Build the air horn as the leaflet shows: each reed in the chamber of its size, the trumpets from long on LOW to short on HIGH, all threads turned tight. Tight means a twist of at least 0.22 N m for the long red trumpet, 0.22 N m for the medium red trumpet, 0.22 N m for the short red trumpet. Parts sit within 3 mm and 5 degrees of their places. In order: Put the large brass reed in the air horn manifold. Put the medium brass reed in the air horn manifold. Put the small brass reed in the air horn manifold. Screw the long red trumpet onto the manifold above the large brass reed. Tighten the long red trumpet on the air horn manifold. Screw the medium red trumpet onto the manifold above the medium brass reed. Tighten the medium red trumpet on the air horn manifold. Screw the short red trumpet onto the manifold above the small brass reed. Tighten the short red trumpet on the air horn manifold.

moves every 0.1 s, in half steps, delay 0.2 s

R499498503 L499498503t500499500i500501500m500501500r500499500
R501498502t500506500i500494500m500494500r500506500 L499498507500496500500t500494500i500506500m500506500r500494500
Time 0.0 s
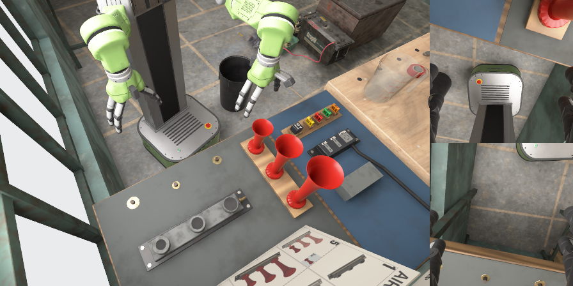C560 R445649363500600500570500571126t518426647i518574647m482574647r482426647e429611434 L538649378500600500430500429126t518574647i518426647m482426647r482574647e515602450

Rt500512500i500489500m500489500r500511500 L499498512500492500500t500488500i500512500m500512500r500488500
R504500503t500511500i500489500m500489500r500511500 L498496525500482500500t500489500i500512500m500512500r500488500
R507500501t500509499i500489499m500489499r500511499e500498500 L497494537500470500500t500491500i500511500m500511500r500489500
R511500499497502499500t500506500i500489500m500489500r500511500 L495494551498458501500t500494500i500511500m500511500r500489500
R513500500t500505500i500489500m500489500r500511500 L495494564500444500500t500495500i500510500m500510500r500490500
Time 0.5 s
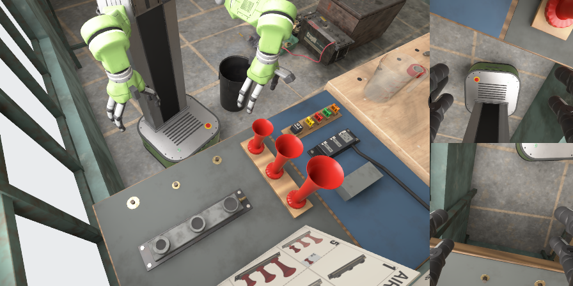C560 R445649362500600500570500571106t518439647i518561647m482561647r482439647e429611433 L537648382500600500440500420105t518561647i518440647m482440647r482560647e514604453

R515500499499502498500t500506500i500488500m500488500r500512500 L495492573500434500500t500495500i500504500m500504500r500496500
R519500498499504498500t500507500i500489500m500489500r500511500 L493490574500426500500t500493500i500503500m500503500r500497500
R523500498t500508500i500489500m500489500r500511500 L494492576503422501500t500499500i500508500m500508500r500492500
R525500497500504500500t500508500i500488500m500488500r500512500 L495492575503420501500t500488500i500525498m500525498r500475498
R528502498500504500500t500508500i500488500m500488500r500512500 L495492575503420501500t500499500i500500499m500500499r500500499
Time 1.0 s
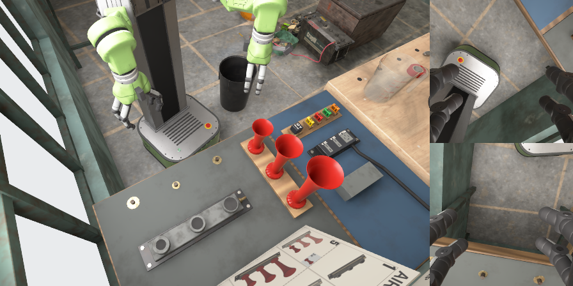C560 R450650361501600499572500569079t518449647i518544647m482544647r482456647e429612432 L536646400500600499497499400087t518552647i518450647m482450647r482550647e510610469

R530502499499506498500t500509500i500488500m500488500r500512500 L494492576503420501500t500499500i500493500m500493500r500507500
R532500498t500509500i500488500m500488500r500512500 L495492573503418501500
R532498498499504498500t500511500i500488500m500488500r500512500 L495492573503418501500
R530500497497506499500t500512500i500488500m500488500r500512500 L495492573501418502500
R528500498t500512500i500494500m500494500r500506500 L495492573501418502500
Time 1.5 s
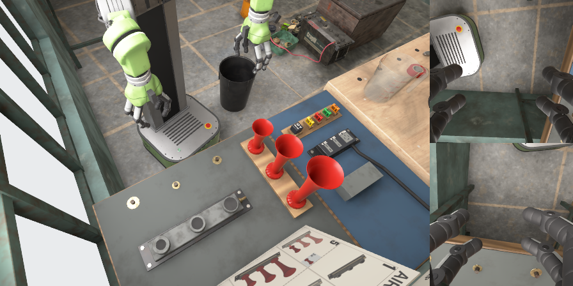C560 R458650360501600499575500566048t518463647i518527647m482527647r482473647e430614428 L534644419500600499566499425084t518550647i518450647m482450647r482550647e505610485

R526500499499504498500t500512500i500495500m500495500r500505500 L495492573503418501500
R525498497499504498500t500506499i500498499m500498499r500502499 L495492573503418501500
R522498499499504498500t500508497i500485495m500485495r500515495 L495492573502416499500
R520498500500504500500t500503500i500499500m500499500r500501500 L496494571502416499500
R519498502t500503501 L495494569503420501500
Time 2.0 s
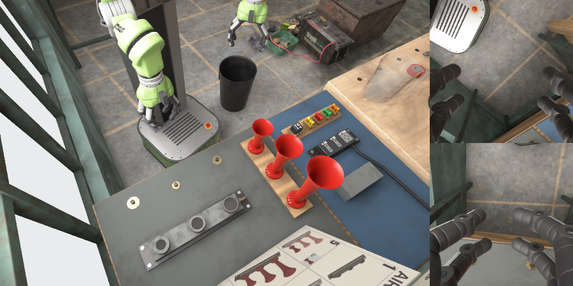C560 R465650359502600498578500563022t518478646i518517646m482517646r482483646e432615425 L533642438500600499600500491084t518550647i518450647m482450647r482550647e498608501

R514498502499502498500 L494494567503426501500
R512498503499502498500t500505498i500493497m500493497r500507497 L495494560503434501500
R511496504499502498500t500501500i500501500m500501500r500499500e501502497 L497494550500442500500e469480532
R508496503 L496496539500452500500
R505496502498502501500 L497498532502462499500
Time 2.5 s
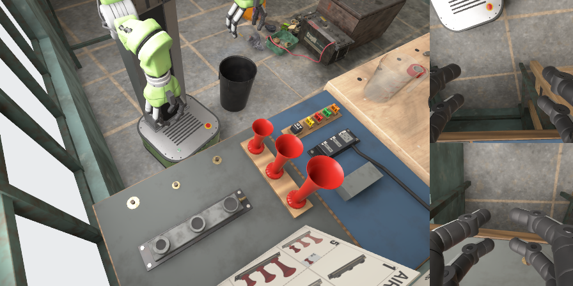C560 R470650360502600498579500561014t518483645i518513645m482513645r482487645e433615423 L532640454500600499585500553084t518550647i518450647m482450647r482550647e489604513

R504498503 L498498523503474501500
R502498504499500498500 L499498516501484502500
L500500509500492500500
hold
L498500501
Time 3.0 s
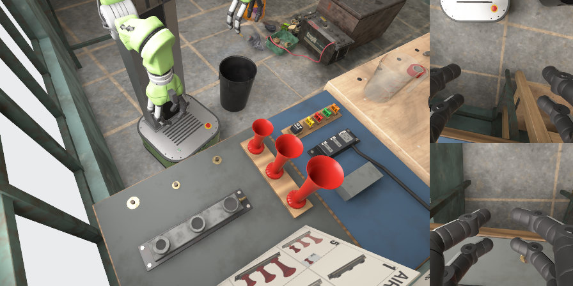C560 R471650360503600497580500560020t518482647i518518646m482518646r482482646e433615424 L531639460500600500571500571084t518550647i518450647m482450647r482550647e485604515

hold
hold
hold
B501500499
B506498494
B516495485
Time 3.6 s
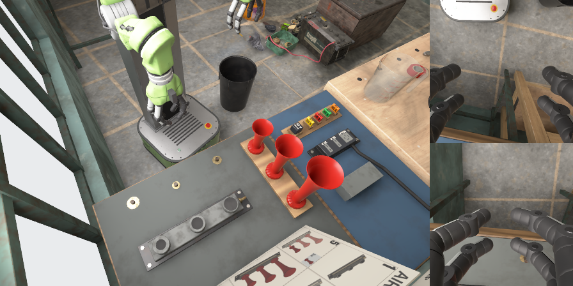C560 R471650360503600497580500560020t518482647i518518646m482518646r482482646e433615424 L531639460500600500571500571084t518550647i518450647m482450647r482550647e486604515

B526490474
R505504491 B536487465
B544484457
B551481450
B555479446
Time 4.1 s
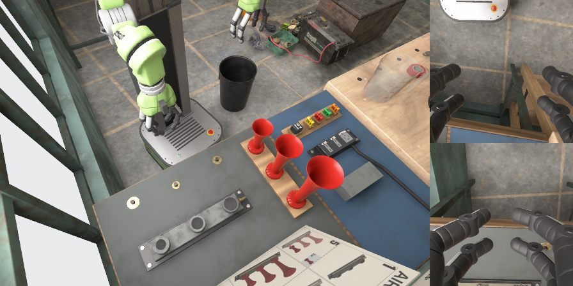C560 R465649345502600496585500552020t518482647i518518646m482518646r482482646e434615411 L536639438500600500578500563084t518550647i518450647m482450647r482550647e496604497

B556478444
B556478444
B554479446
B550481450
B544483456
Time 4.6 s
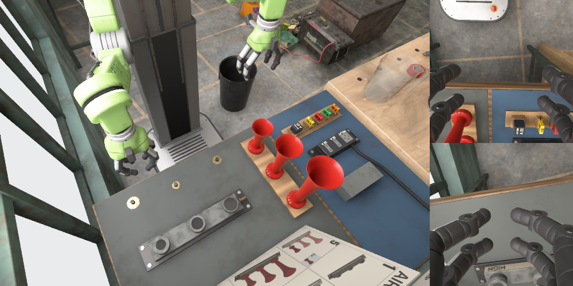C560 R450650314501600496594500534020t518482647i518518646m482518646r482482646e432615387 L537639391500600500589500546084t518550647i518450647m482450647r482550647e510604458

B536487464
B527490473
B517494483
hold
hold
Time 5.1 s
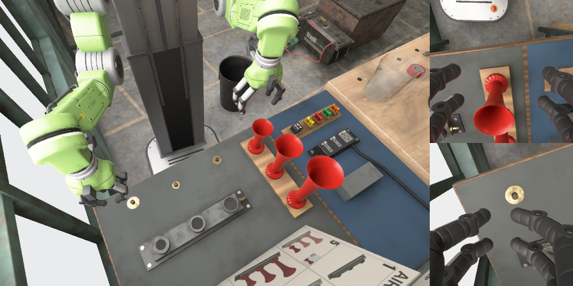C560 R437650298501600497598500522020t518482647i518518646m482518646r482482646e429615373 L533639363500600500594500535084t518550647i518450647m482450647r482550647e515604434

hold
hold
hold
hold
hold
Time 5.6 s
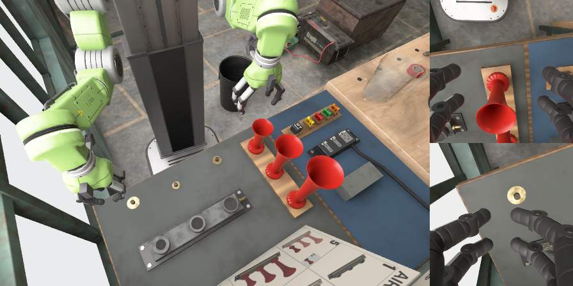C560 R437649299501600496598500522020t518482647i518518646m482518646r482482646e429615372 L533639365500600500594500535084t518550647i518450647m482450647r482550647e515604434

hold
hold
hold
R504504503
R507512501
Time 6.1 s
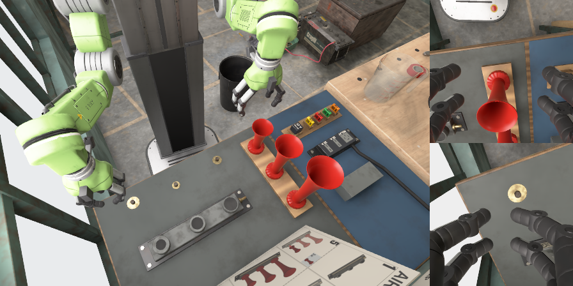C560 R437650299501600496598500522020t518482647i518518646m482518646r482482646e429615372 L533639364500600500594500535084t518550647i518450647m482450647r482550647e515604434

R511524499e500506504
R516534497e501506506
R522546499e501516506 Le500498500
R524552500
R522552501
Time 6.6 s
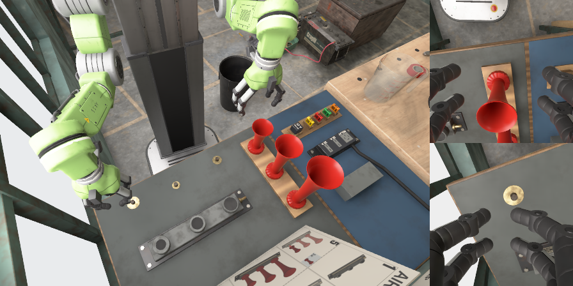C560 R441657298501600496598500522020t518482647i518518646m482518646r482482646e429617373 L533639364500600500594500535084t518550647i518450647m482450647r482550647e515604434

R518546500
R512538501
R507530501
R504520500
R503512501
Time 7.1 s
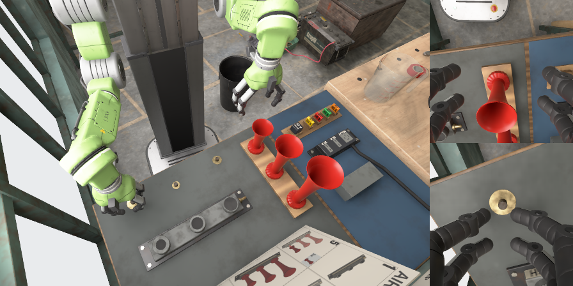C560 R445669298501600496598500522020t518482647i518518646m482518646r482482646e429621374 L533639364500600500594500535084t518550647i518450647m482450647r482550647e515604434

hold
hold
R499500503
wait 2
R500504500
R500508500
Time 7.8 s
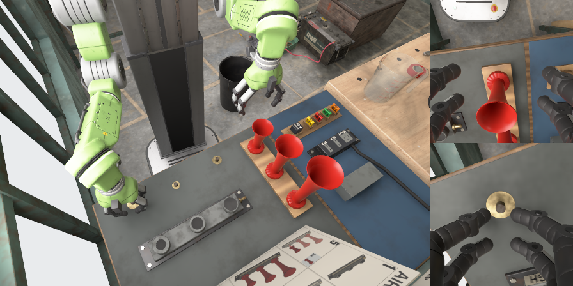C560 R445671298501600496598500522020t518482647i518518646m482518646r482482646e429622375 L533639364500600500594500535084t518550647i518450647m482450647r482550647e515604434

R500510500
R500510500
R498512501
R498510501
R501508502
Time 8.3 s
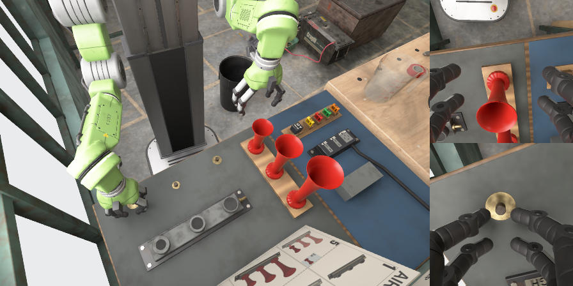C560 R445673298501600496598500522020t518482647i518518646m482518646r482482646e429622375 L533639364500600500594500535084t518550647i518450647m482450647r482550647e515604434

R500508500
R500508500
R499506503
R499506503
R499506503
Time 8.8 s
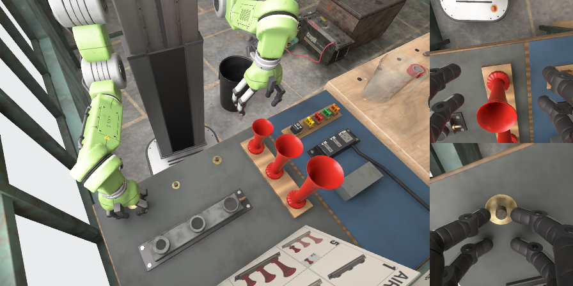C560 R445676298501600496598500522020t518482647i518518646m482518646r482482646e429622375 L533639364500600500594500535084t518550647i518450647m482450647r482550647e515604434

R499508503
R499510503i500501501
R498500501
hold
Ri500502501
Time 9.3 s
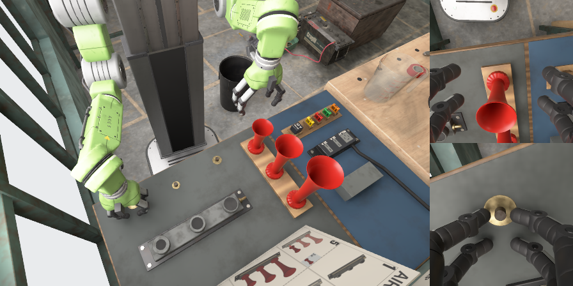C560 R445676298501600496598500522019t518482646i518517646m482518646r482482646e429622375 L533639364500600500594500535084t518550647i518450647m482450647r482550647e515604434

Ri500502501
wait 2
R501498502t500505500i500496501m500496500r500504500
hold
R501500502498500501500t500505500i500495500m500495500r500505500
Rt500504500i500495499m500495500r500505500
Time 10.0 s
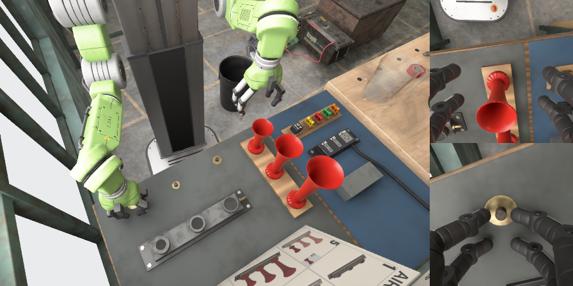C560 R445676298501600496598500522016t518484647i518516647m482516646r482484646e429622375 L533639364500600500594500535084t518550647i518450647m482450647r482550647e515604434

Rt500504498i500493497m500495498r500505498
Rt500508496i500488495m500490495r500510495
Rt500510495i500485493m500487493r500513493
hold
R500492500t500510496i500485494
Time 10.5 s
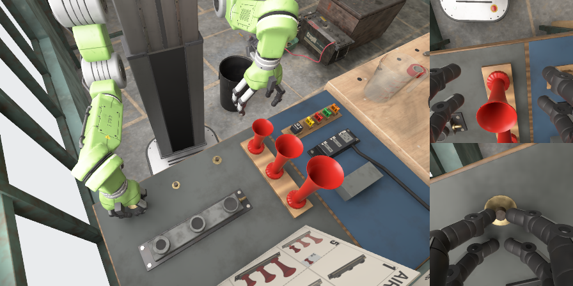C560 R445676298501600496598500522007t518488646i518511646m482507644r482493644e429622375 L533639364500600500594500535084t518550647i518450647m482450647r482550647e515604434

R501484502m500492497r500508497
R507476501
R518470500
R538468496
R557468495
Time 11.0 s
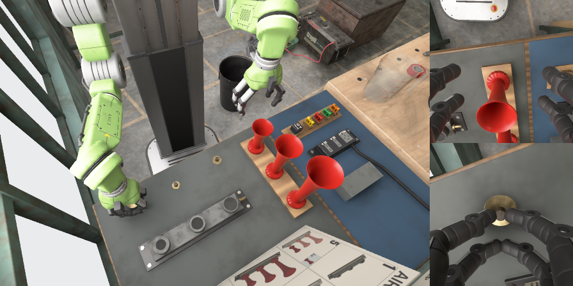C560 R446672298501600495598500522006t518488646i518511646m482506643r482494643e429622374 L533639364500600500594500535084t518550647i518450647m482450647r482550647e515604434

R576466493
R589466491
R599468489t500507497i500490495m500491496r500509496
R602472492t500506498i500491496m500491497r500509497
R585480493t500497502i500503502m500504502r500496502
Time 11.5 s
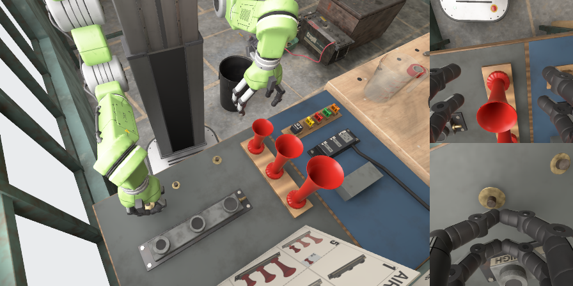C560 R465664296500600495598501522000t518493644i518505644m482506643r482494643e434620365 L533639364500600500594500535084t518550647i518450647m482450647r482550647e515604434

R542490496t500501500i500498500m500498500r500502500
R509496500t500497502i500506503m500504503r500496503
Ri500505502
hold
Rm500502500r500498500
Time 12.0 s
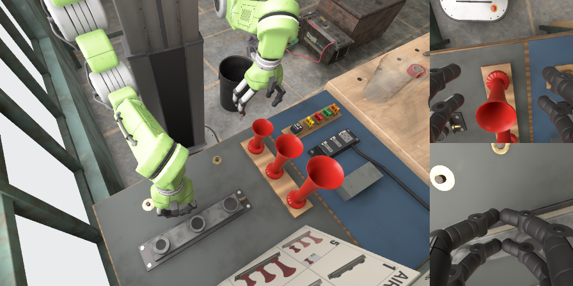C560 R479660294500600496598501522001t518491646i518508646m482508646r482492646e439618360 L534639364500600500594500535084t518550647i518450647m482450647r482550647e515604434

R498500501
Rt500496500i500503500m500504500r500496500
R493500503t500492500i500507500m500508500r500492500
R482502504i500507500m500507500r500493500
R467504505
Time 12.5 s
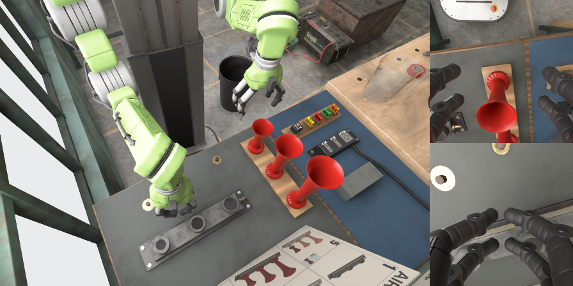C560 R479660294501600496598500522008t518488647i518512647m482512647r482488647e439618360 L534639364500600500594500535084t518550647i518450647m482450647r482550647e515604434

R454508506
R442512507
R438516509
R440518508
R450520506
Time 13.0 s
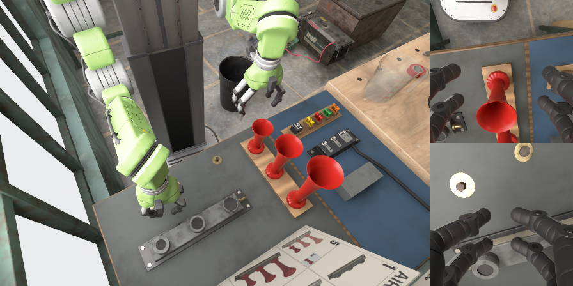C560 R468663295501600496598500522020t518482647i518518647m482518647r482482647e434620366 L533639364500600500594500535084t518550647i518450647m482450647r482550647e515604434

R462520504
R475520503
R486516502
R493510503
hold
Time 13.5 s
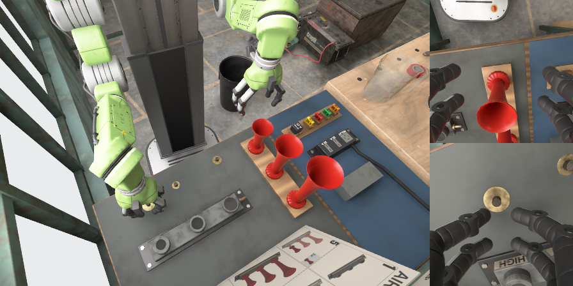C560 R457668296501600496598500522020t518482647i518518647m482518647r482482647e431621370 L533639364500600500594500535084t518550647i518450647m482450647r482550647e515604434

R498500501500500500500
hold
hold
R501502502
R501508502
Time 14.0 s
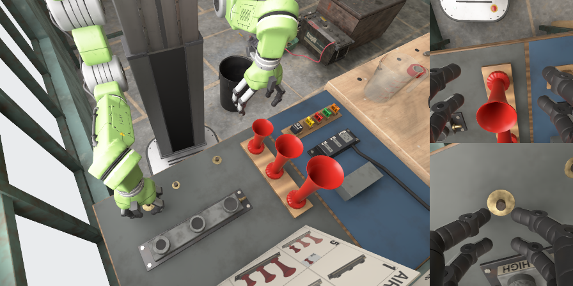C560 R456669296501600496598500522020t518482647i518518647m482518647r482482647e431621370 L533639364500600500594500535084t518550647i518450647m482450647r482550647e515604434

R500516500
R500522500t500503500i500497500m500497500r500503500
R501524502t500505500i500495500m500495500r500505500
R501520502t500505500i500495500
R499514503t500505500i500495500m500495500r500505500
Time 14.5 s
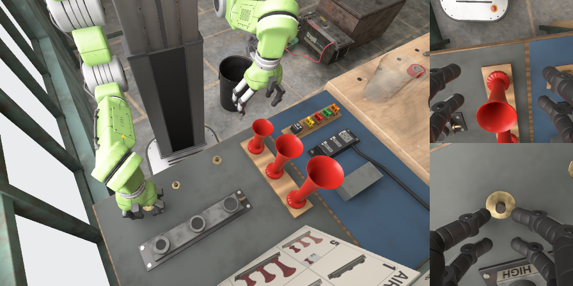C560 R457673296501600496598500522018t518483647i518517647m482517647r482483647e431622371 L533639364500600500594500535084t518550647i518450647m482450647r482550647e515604434

R498508501t500503499i500496499m500496499r500504499
Rt500506497i500490496m500491496r500509496
Rt500510496i500484493m500486494r500514494
Rt500510496i500484493m500487494r500513494
Rt500511496i500484493
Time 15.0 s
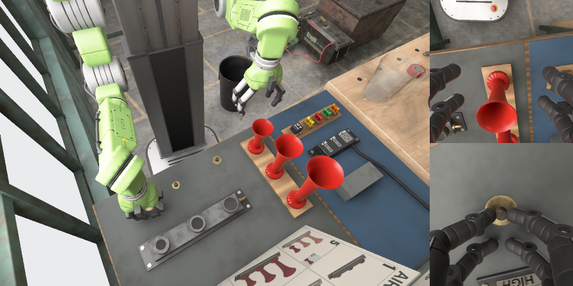C560 R457676296501600496598500522008t518488646i518512646m482508644r482492644e431623371 L533639364500600500594500535084t518550647i518450647m482450647r482550647e515604434

hold
hold
Rt500509496i500485494m500492497r500508497
Ri500486494m500493497r500507497
Rt500508496i500487494
Rt500508497i500488495m500494498r500506498
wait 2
R499492503t500508497m500495498r500505498
R501484502t500507497i500490496m500496498r500504498
R507474501t500506497m500497498r500503498
R520466500500498500500i500492497m500497499r500503499
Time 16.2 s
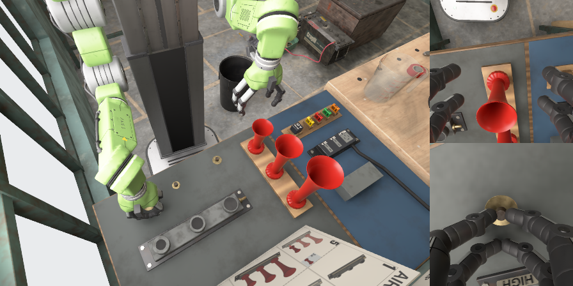C560 R457674297501600496598500522007t518489646i518512646m482506644r482494644e431622371 L533639364500600500594500535084t518550647i518450647m482450647r482550647e515604434

R539462497502496499500t500506498m500498499r500502499
R556460496t500507497i500490496m500495498r500505498
R574460494500496500500t500508496i500488495m500494497r500506497
R589460491t500508497i500489496
R598462492m500495498r500505498
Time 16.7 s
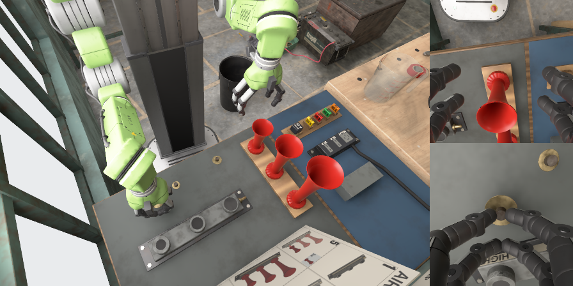C560 R468665296501600496597500524007t518489646i518512646m482506644r482494644e435620365 L533639364500600500594500535084t518550647i518450647m482450647r482550647e515604434

R602466492t500508497i500487495m500494497r500506497
R602472492
R597478490i500488495m500494498r500506498
R589486491t500507497i500489495m500495498r500505498
R581492493499502498500i500489496
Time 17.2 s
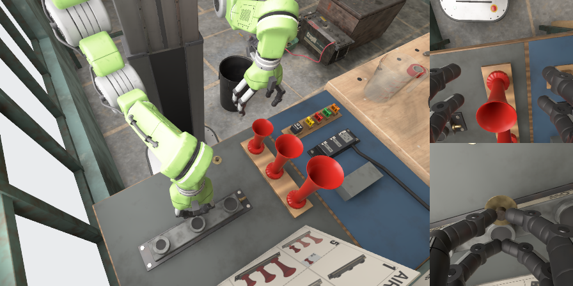C560 R495657293500600496597501525007t518489646i518512646m482506644r482494644e448615353 L534639364500600500594500535084t518550647i518450647m482450647r482550647e515604434

R570496494i500490496m500496498r500504498
R557500495499502498500t500506497
R544504495501502497500
R531506496499502498500m500497499r500503499
R521506497499502498500t500507497i500489496m500495498r500505498
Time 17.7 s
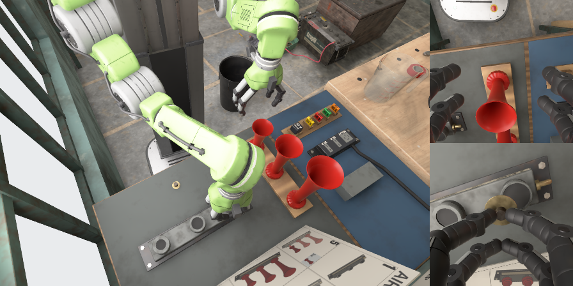C560 R513657291500600496597501523007t518489646i518512646m482506644r482494644e460610346 L534639364500600500594500535084t518550647i518450647m482450647r482550647e515604434

R511506499t500509497i500488495m500493497r500506497
Ri500487495r500507497
R499500503
Rt500508497i500488495m500494498r500506498
Rt500507497i500489495m500496498r500504498
